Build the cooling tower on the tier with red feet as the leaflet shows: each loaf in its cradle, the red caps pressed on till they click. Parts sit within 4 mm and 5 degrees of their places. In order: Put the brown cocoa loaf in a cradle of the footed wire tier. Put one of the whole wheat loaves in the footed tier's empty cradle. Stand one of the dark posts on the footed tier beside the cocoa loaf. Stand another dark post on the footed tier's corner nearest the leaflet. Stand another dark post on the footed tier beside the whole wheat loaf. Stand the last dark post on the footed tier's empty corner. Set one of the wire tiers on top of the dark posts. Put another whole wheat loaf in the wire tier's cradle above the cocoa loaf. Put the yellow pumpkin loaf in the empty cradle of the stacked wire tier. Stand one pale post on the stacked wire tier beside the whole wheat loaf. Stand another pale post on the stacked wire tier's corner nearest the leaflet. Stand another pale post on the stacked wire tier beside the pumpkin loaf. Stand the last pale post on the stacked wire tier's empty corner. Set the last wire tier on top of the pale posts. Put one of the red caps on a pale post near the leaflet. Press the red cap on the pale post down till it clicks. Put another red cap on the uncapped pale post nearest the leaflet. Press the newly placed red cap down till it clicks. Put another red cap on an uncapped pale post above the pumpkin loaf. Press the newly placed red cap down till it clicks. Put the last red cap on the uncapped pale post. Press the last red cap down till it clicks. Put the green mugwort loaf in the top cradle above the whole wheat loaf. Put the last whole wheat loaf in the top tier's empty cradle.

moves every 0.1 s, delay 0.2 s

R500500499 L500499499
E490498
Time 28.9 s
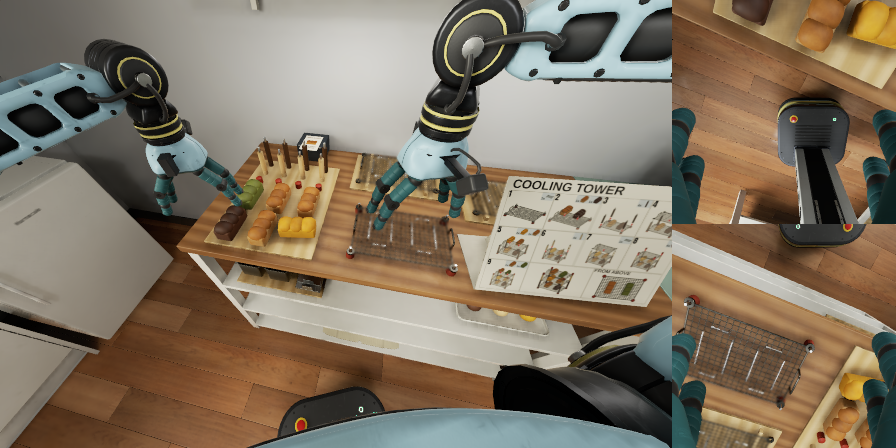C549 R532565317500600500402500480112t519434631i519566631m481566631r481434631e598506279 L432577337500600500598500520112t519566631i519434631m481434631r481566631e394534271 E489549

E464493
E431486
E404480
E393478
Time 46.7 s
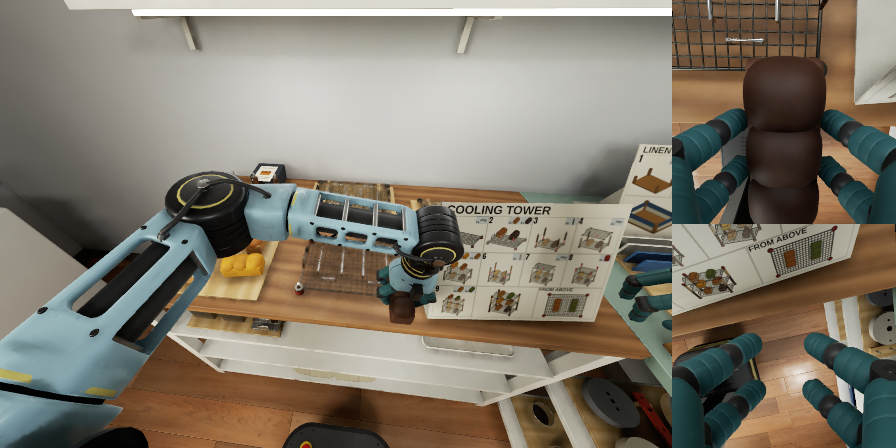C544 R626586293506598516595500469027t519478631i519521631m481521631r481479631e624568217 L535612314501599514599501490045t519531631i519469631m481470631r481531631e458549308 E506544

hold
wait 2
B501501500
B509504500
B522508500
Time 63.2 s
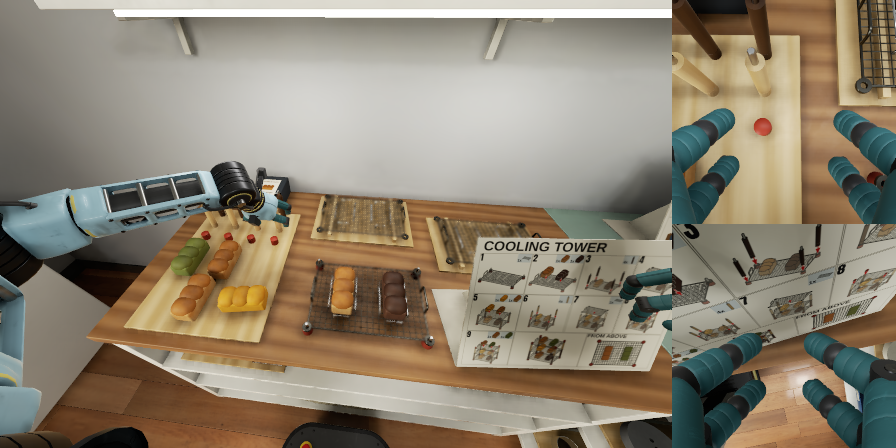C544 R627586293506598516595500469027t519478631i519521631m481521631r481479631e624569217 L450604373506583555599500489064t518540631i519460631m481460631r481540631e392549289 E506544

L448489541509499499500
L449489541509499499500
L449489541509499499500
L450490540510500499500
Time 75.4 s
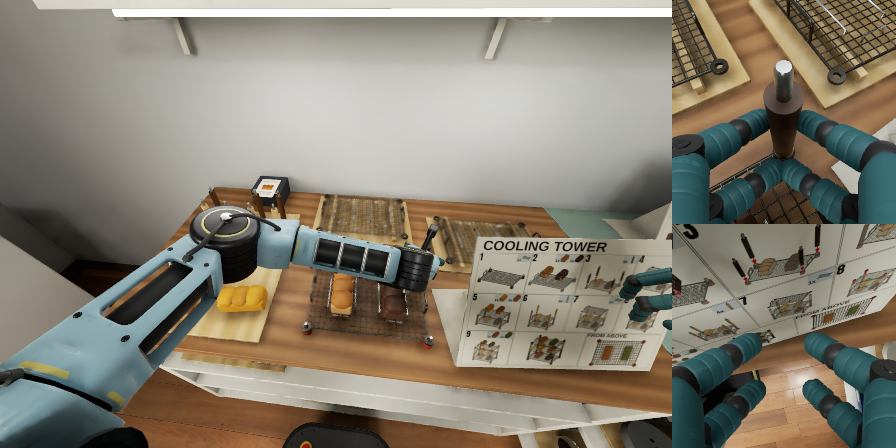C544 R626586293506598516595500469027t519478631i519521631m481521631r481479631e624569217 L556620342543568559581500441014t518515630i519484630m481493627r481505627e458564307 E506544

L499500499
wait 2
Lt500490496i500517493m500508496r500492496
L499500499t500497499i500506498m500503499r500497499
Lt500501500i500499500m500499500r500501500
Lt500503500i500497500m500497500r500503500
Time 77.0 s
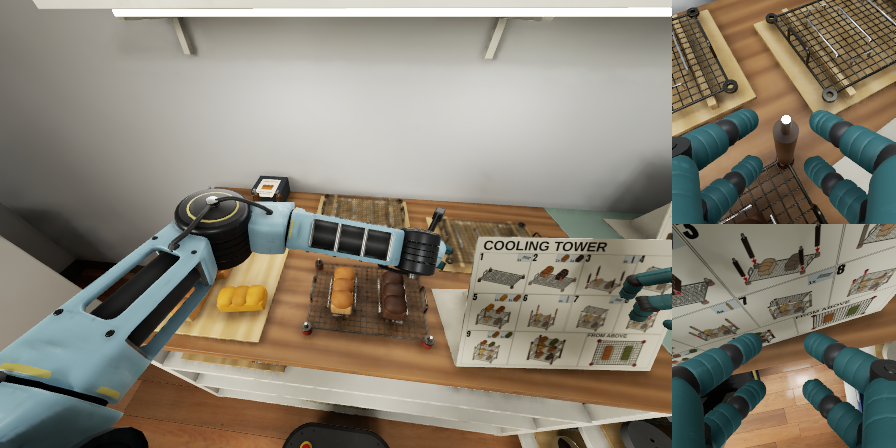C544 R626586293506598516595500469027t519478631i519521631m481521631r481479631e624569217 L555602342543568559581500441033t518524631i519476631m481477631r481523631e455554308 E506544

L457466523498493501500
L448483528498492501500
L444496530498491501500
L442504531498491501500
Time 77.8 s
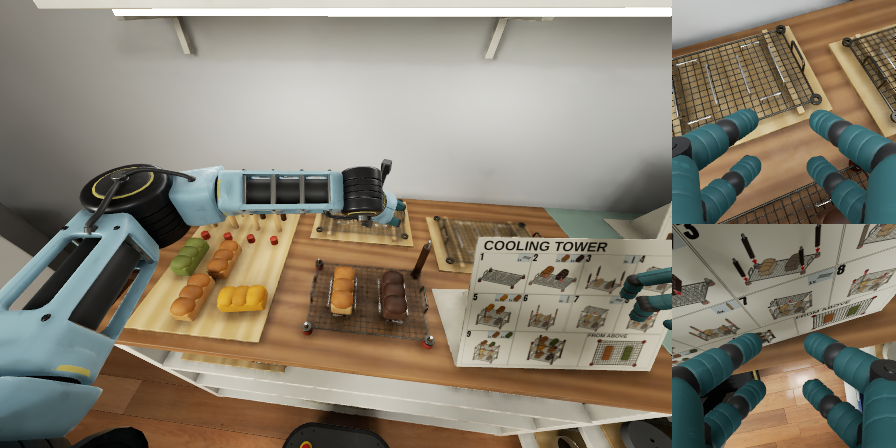C544 R627586293505598516595500469027t519478631i519521631m481521631r481479631e624569217 L523591360532571563589499455032t518524631i519476631m481476631r481524631e430548309 E506544

L442509531499492501500
L443509531499492501500
L442508531498491501500
L443508530498491501500
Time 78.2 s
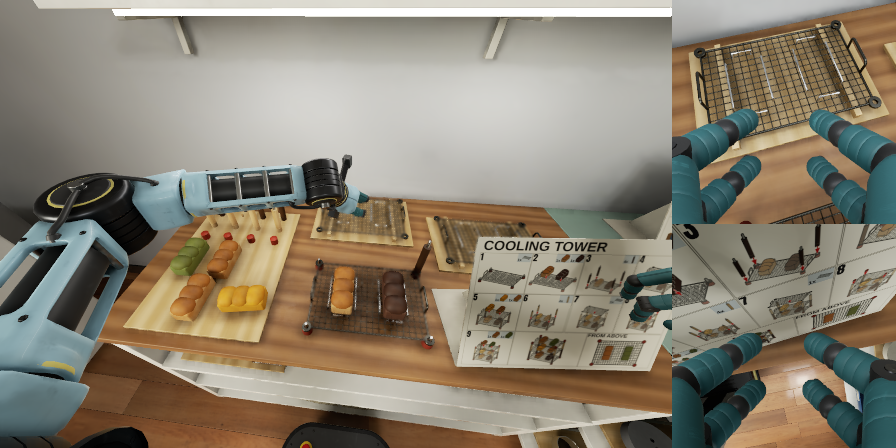C544 R627586293505598516595500469027t519478631i519521631m481521631r481479631e624569217 L503594371525573564593499464032t518524631i519476631m481476631r481524631e419550306 E506544

L442508530498491501500e479502491
L443508530499492501500e481502491
L442508531499492501500e483501491
L443509530499492500500e487503493
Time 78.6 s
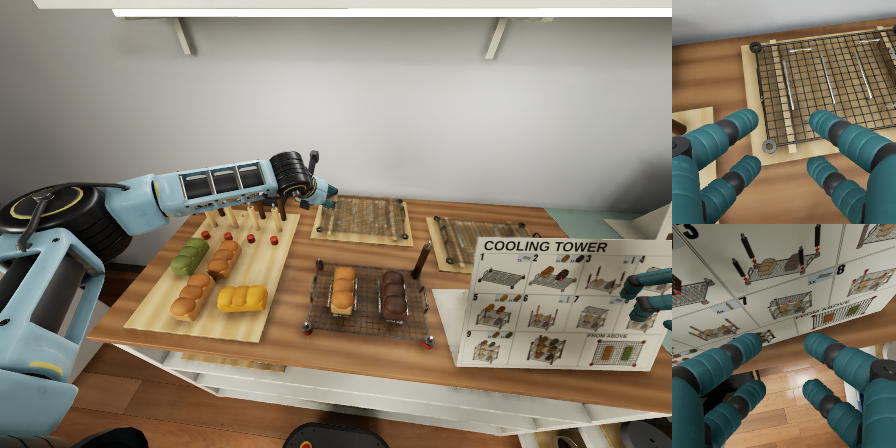C544 R627586293506598516595500469027t519478631i519521631m481521631r481479631e624569216 L484598382518574564596499474032t518524631i519476631m481476631r481524631e411552303 E506544

L443508530498492500500
L446508528499492501500
L451506526499493501500
L460506520499494501500
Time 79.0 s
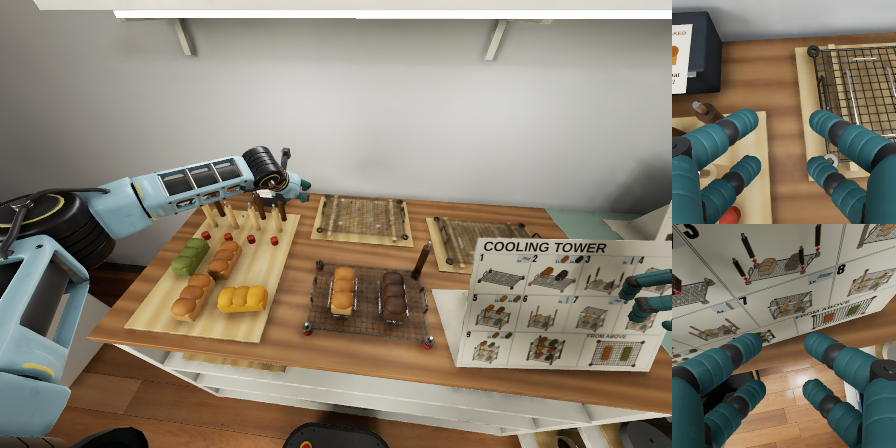C544 R627586293506598516595500469027t519478631i519521631m481521631r481479631e624569216 L464601393512576564598499483032t518524631i519476631m481476631r481524631e407553301 E506544

L469504515499495500500
L479502510
L487501506
L493500502501499501500
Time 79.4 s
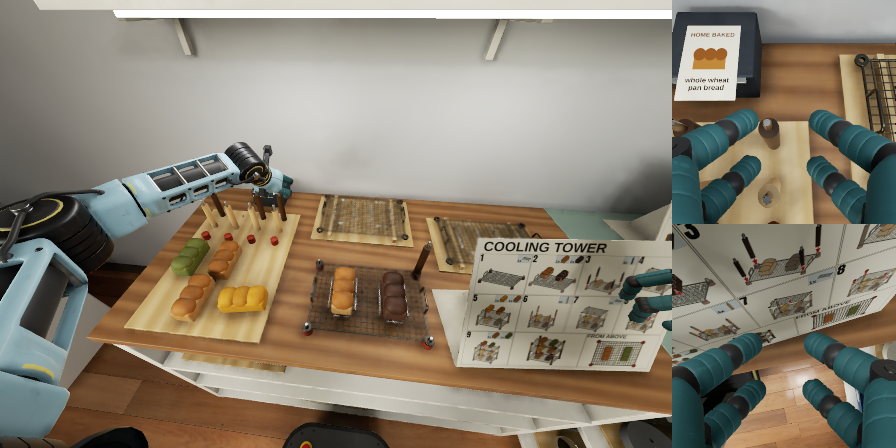C544 R627586293506598516595500469027t519478631i519521631m481521631r481479631e624569216 L452603400508577563599499489032t518524631i519476631m481476631r481524631e406554300 E506544

hold
L499499499
hold
hold
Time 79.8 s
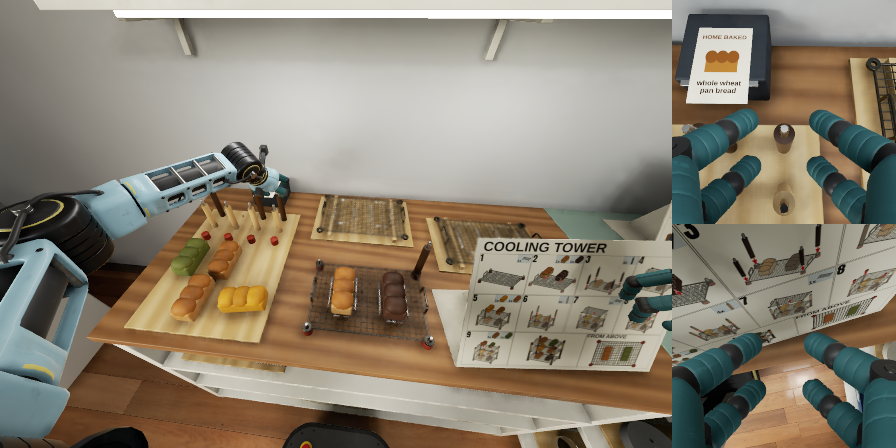C544 R627586293506598516595500469027t519478631i519521631m481521631r481479631e624569216 L451603401507576564599500489032t518524631i519476631m481476631r481524631e406554300 E506544

hold
hold
L500500499
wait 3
L499517498
L499535498
L499548498
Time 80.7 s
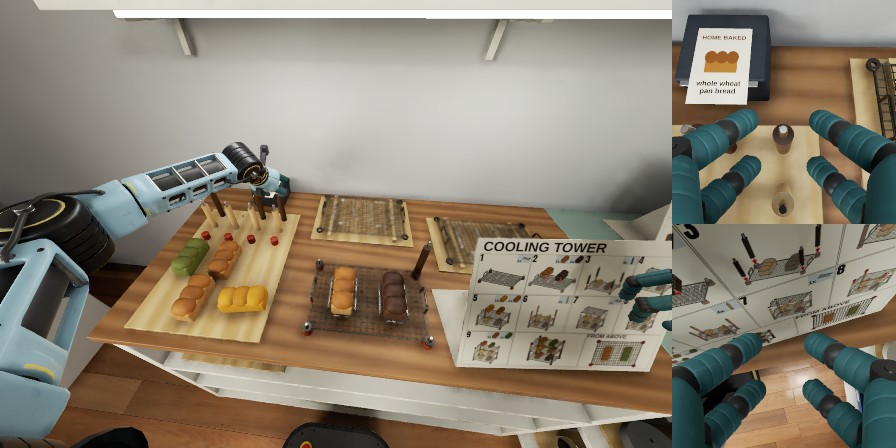C544 R627586293506598516595500469027t519478631i519521631m481521631r481479631e624569216 L451604401507576564599500489032t518524631i519476631m481476631r481524631e406554300 E506544

L499548499
L500539499
L499528498
L499515498500500500500
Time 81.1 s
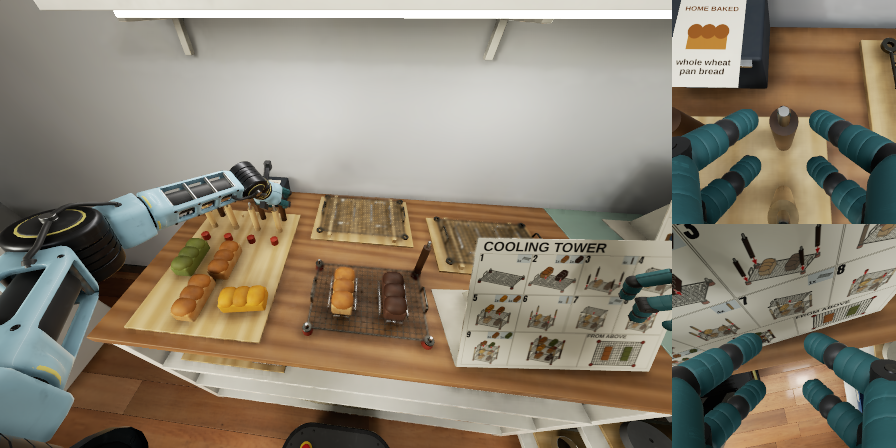C544 R627586293506598516595500469027t519478631i519521631m481521631r481479631e624569216 L451619400507577564599500489032t518524631i519476631m481476631r481524631e408561301 E506544

hold
hold
hold
Lt501493499i500505500m500506500r500495500
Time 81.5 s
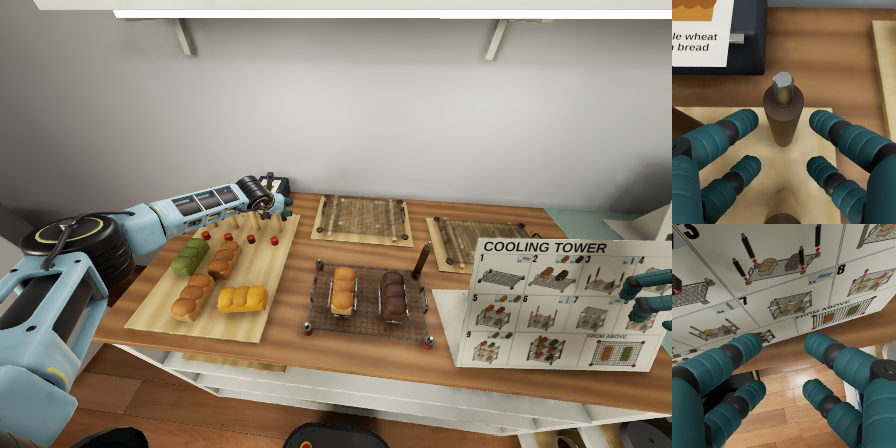C544 R627586293506598516595500469027t519478631i519521631m481521631r481479631e624569216 L451625400507577564599500490032t518524631i519476631m481476631r481524631e409563301 E506544

Lt501489499i500511500m500511500r500489500
Lt500495500i500511500r500489500
Lt500496500i500505500m500505500r500496500
Lt500499500i500501500m500501500
Lt500493497i500508497m500508497r500493497
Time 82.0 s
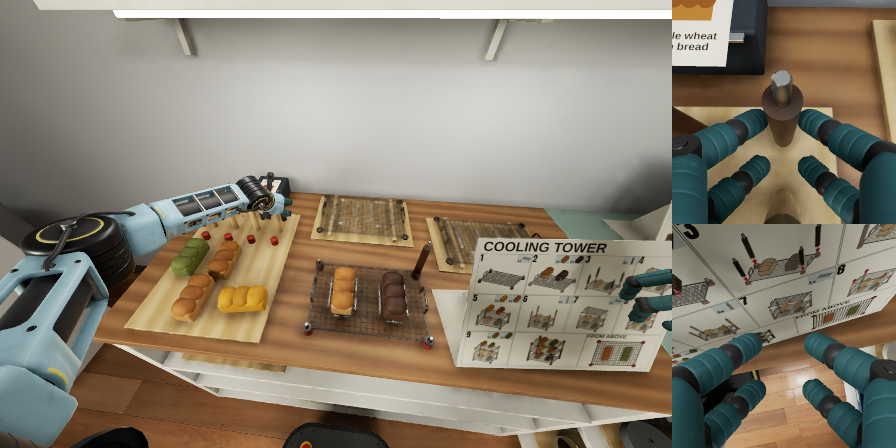C544 R627586293506598516595500469027t519478631i519521631m481521631r481479631e624569216 L451625400507577564599500490017t519517631i519484631m481485631r481515631e409563301 E506544

Lt500488495i500517493m500516493r500484493
Lt500485494i500523489m500520490r500480491
L500497499m500514492r500486493
L500486499i500523489m500512494r500488494
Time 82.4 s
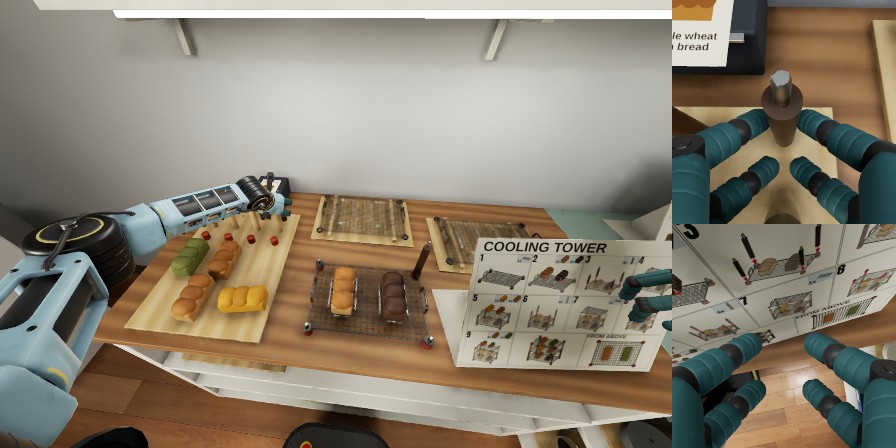C544 R627586293506598516595500469027t519478631i519521631m481521631r481479631e624569216 L451625400507577564599500490014t519514630i519484631m481494628r481507627e409563301 E506544

L500472499
L502455497
L507445494e495475500
L517444487500502500500
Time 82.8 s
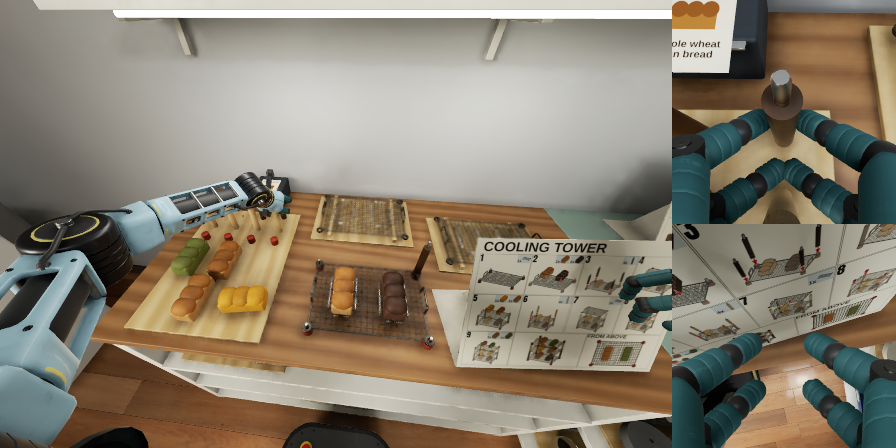C544 R627586293506598516595500469027t519478631i519521631m481521631r481479631e624569216 L451619400507577564599500490014t519514630i519484631m481495627r481506627e408560301 E506544

L528451479500504500500
L540465472500507500500
L547480467499509500500
L552491463499509499500
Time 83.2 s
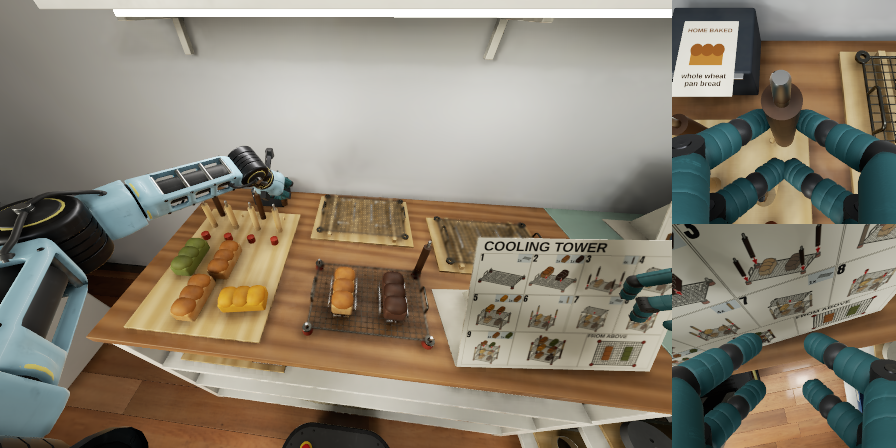C544 R627586293506598516595500469027t519478631i519521631m481521631r481479631e624569216 L458601396508576564599500487014t519514630i519484631m481495627r481506627e406552300 E506544

L553498461499509499500
L552500460500509500500
L552501459500510500500
L550501458500509500500
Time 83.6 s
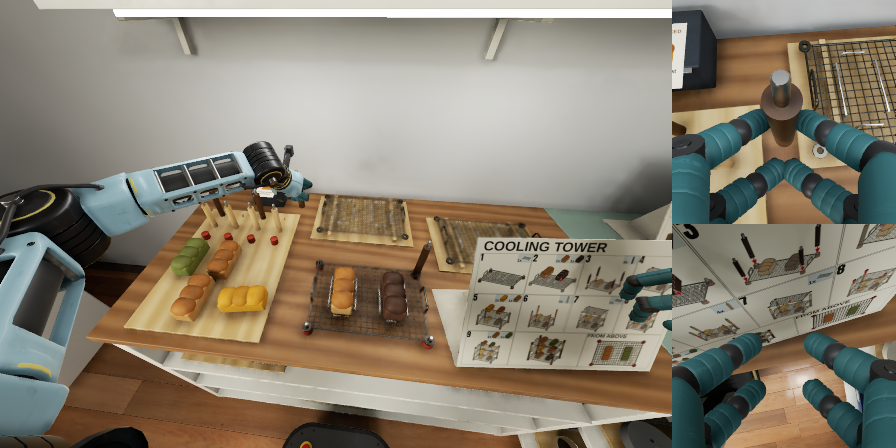C544 R627586293506598516595500469027t519478631i519521631m481521631r481479631e624569216 L476597383515577563597500476014t519514630i519484631m481495627r481506627e408551301 E506544

L549502456499509499500
L548502455499509499500e518496508
L547502454500510499500e519497508
L546501454500510500500
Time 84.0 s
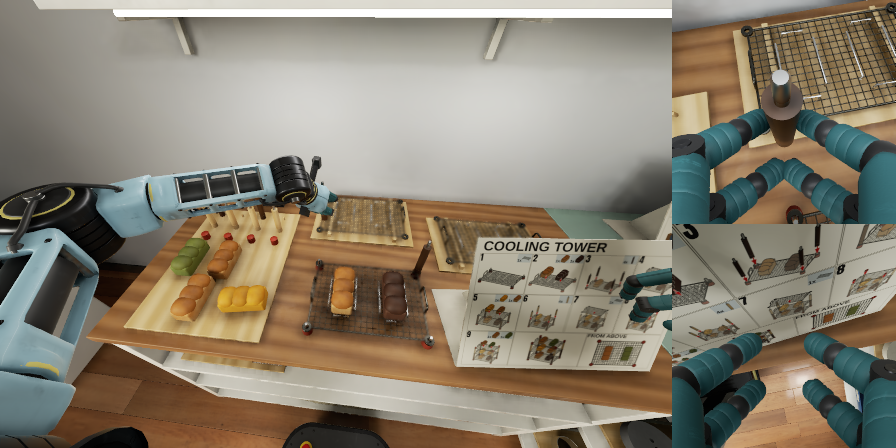C544 R627586293506598516595500469027t519478631i519521631m481521631r481479631e624569216 L494598369522577560594500466014t519514630i519484631m481495627r481506627e413550304 E506544

L544501452500510500500
L543501451499509500500
L542501450500509500500
L541501450500509500500
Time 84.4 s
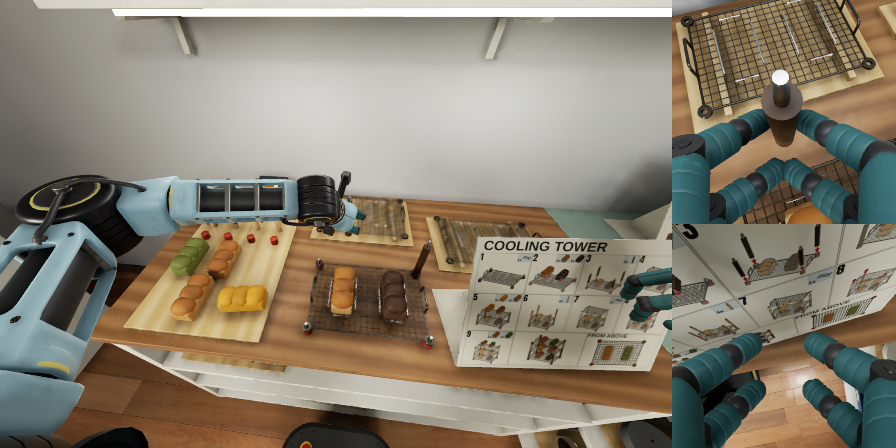C544 R627586293506598516595500469027t519478631i519521631m481521631r481479631e624569217 L510598353529576558589500455014t519514630i519484631m481495627r481506627e420550307 E506544

L540501449500510499500
L539501448499510499500
L537501447499510499500
L536501446500510500500
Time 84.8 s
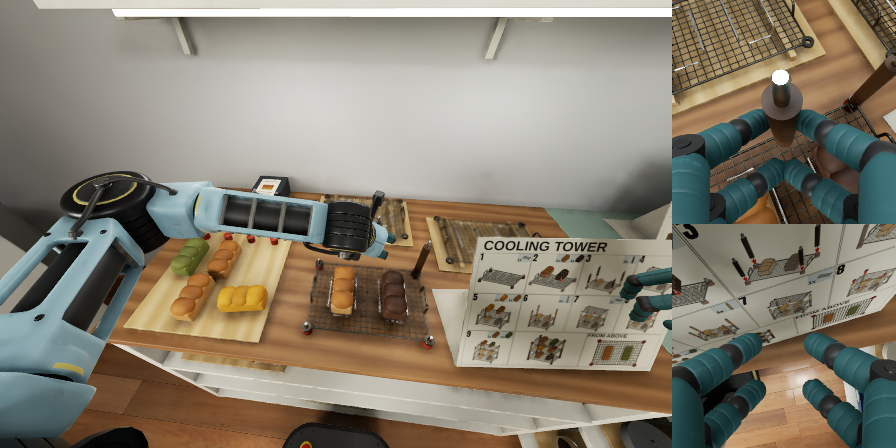C544 R627586293506598516595500469027t519478631i519521631m481521631r481479631e624569217 L525599335535576554584500446014t519514630i519484631m481495627r481506627e431550309 E506544

L535501445500510500500
L534503444500511500500
L532507446500511500500
L527518453500509499500
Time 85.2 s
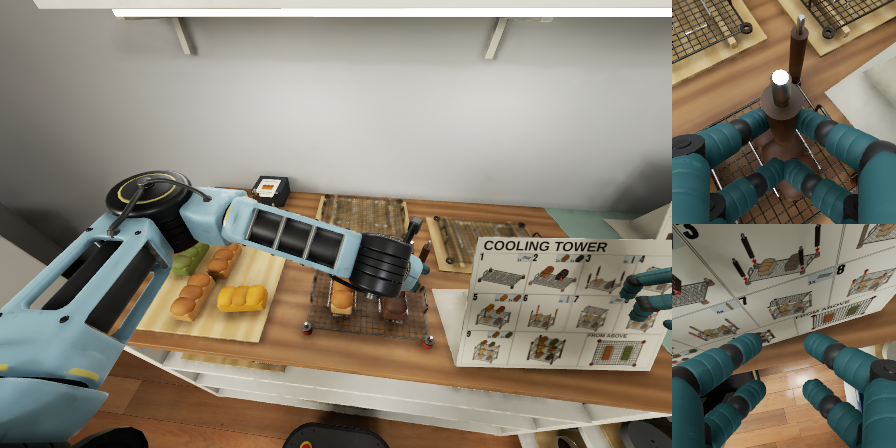C544 R627586293506598516595500469027t519478631i519521631m481521631r481479631e624569217 L538600317541577550577500436014t519514630i519484631m481495627r481506627e444551310 E506544

L521527463500506499500
L513531477
L506528487499502500500
L501521494
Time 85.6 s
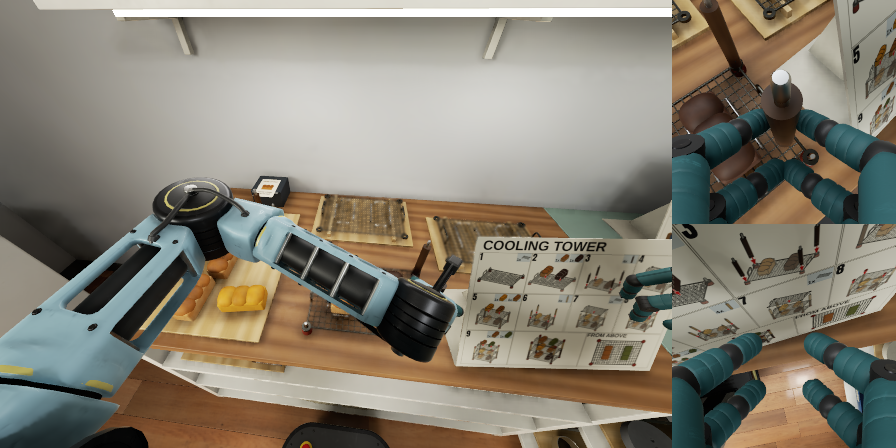C544 R626586293506598516595500469027t519478631i519521631m481521631r481479631e624569217 L548606302546576546571500429014t519514630i519484631m481495627r481506627e455555309 E506544

L499513497
L498506499
hold
hold
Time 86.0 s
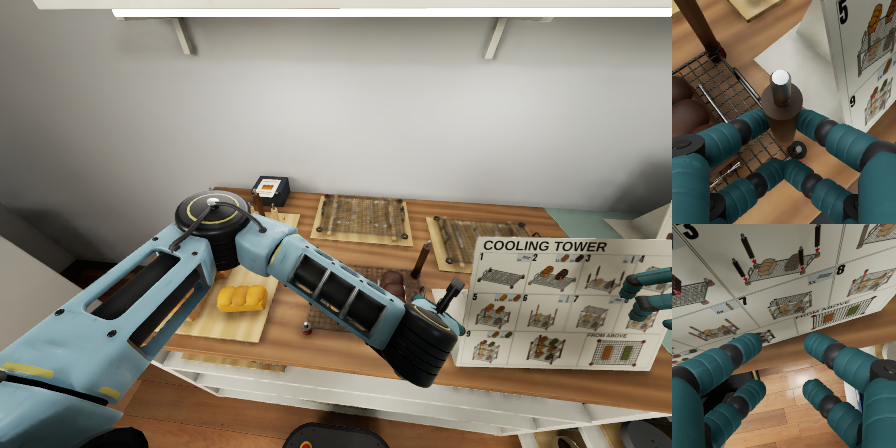C544 R626586293506598516595500469027t519478631i519521631m481521631r481479631e624569217 L549613299546577545570500428014t519514630i519484631m481495627r481506627e456558308 E506544

L499500499
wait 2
L499499497
L500499494501500500500
L501500493
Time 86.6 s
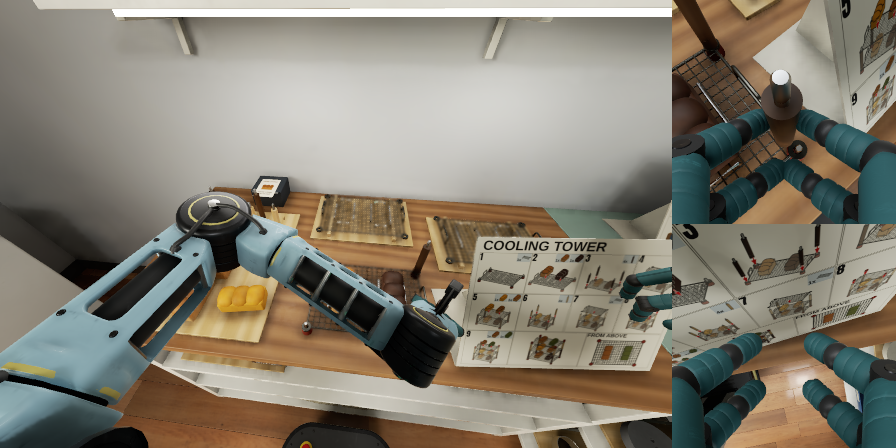C544 R626586293506598516595500469027t519478631i519521631m481521631r481479631e624569217 L549614299546577544570500428014t519514630i519484631m481495627r481506627e456558308 E506544

L501500492
L501500492501500500500
L501500492
L501500492501500500500
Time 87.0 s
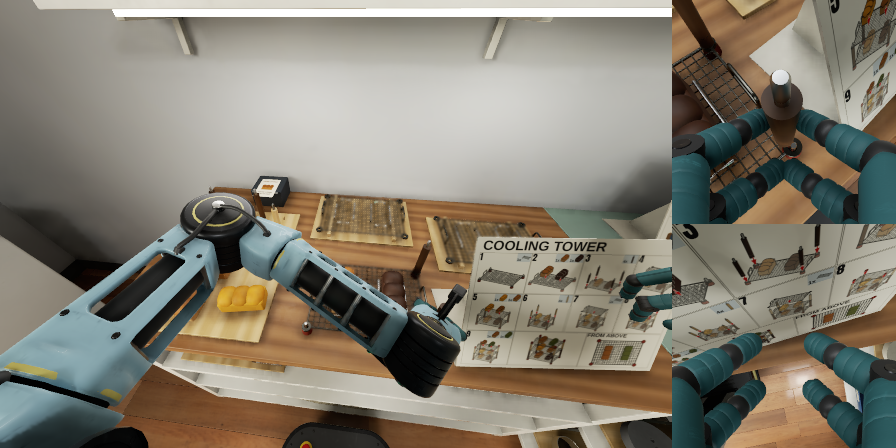C544 R626586293506598516595500469027t519478631i519521631m481521631r481479631e624569217 L550614297546577545570501428014t519514630i519484631m481495627r481506627e458558308 E506544

L501500492
L501501494501500500500
L500502496
L499503498
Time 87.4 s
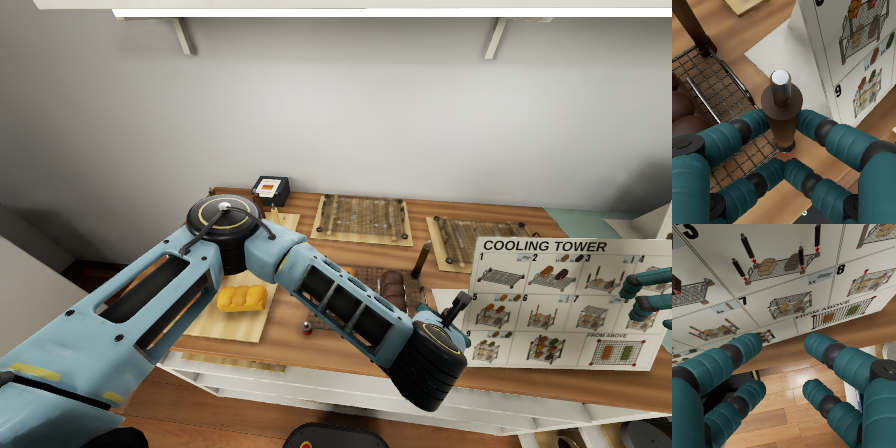C544 R626586293506598516595500469027t519478631i519521631m481521631r481479631e624569217 L550614295546576546570501428014t519514630i519484631m481495627r481506627e460559307 E506544

L499504499
L499504499
L499505499
L499505499t500487495i499524488
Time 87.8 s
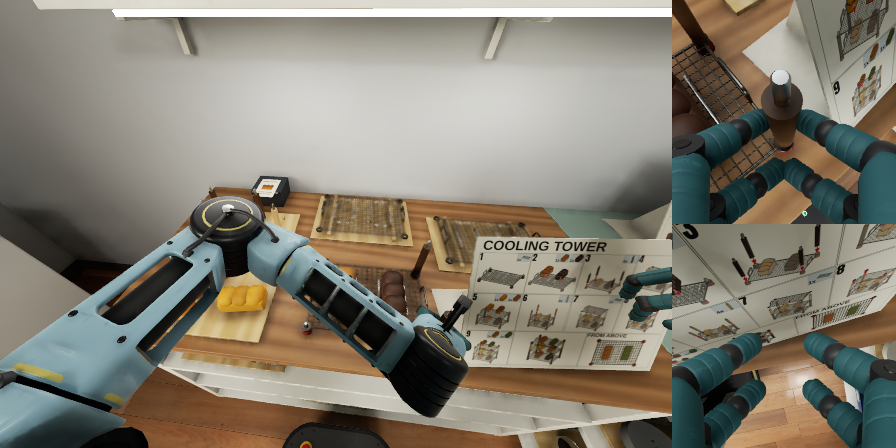C544 R626586293506598516595500469027t519478631i519521631m481521631r481479631e624569217 L551616295546576546570502428014t519514630i519484631m481495627r481506627e460559307 E506544

L499505499
L499505499
L499506499
L498506499
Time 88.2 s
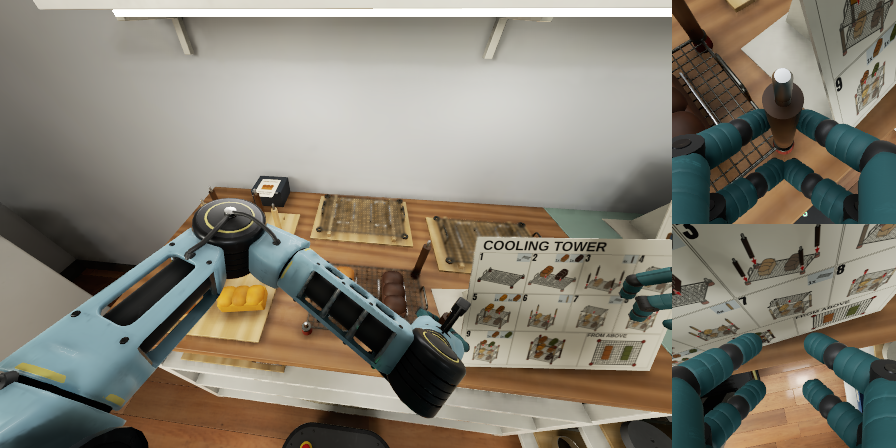C544 R626586293506598516595500469027t519478631i519521631m481521631r481479631e624569217 L551618295546576546570502428014t519514630i519485631m481495627r481506627e461560307 E506544

L498506499
L499504499
L499502499
hold
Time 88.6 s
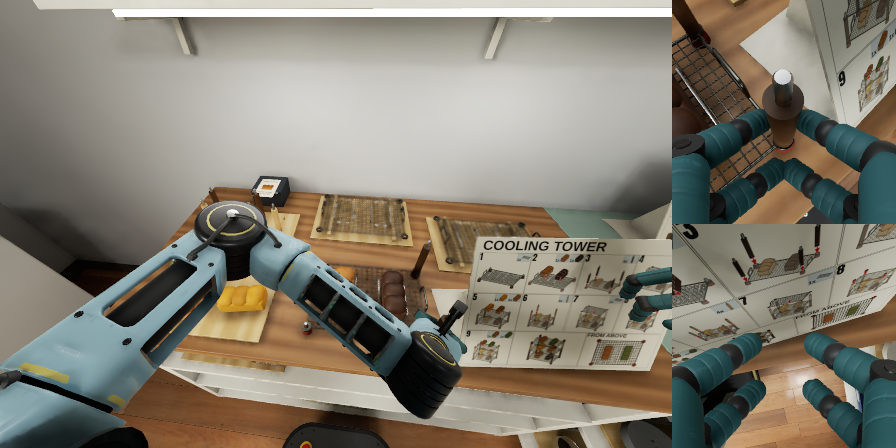C544 R626586293506598516595500469027t519478631i519521631m481521631r481479631e624569217 L550620295546576546570502428014t519514630i519485631m481495627r481506627e461561307 E506544

hold
L499500499t500490497i499518493m500509496r500491496
Lt500497499i500506498m500503499r500497499
L499501499t500501500i500499500m500499500r500501500
Lt500503500i500497500m500497500r500503500
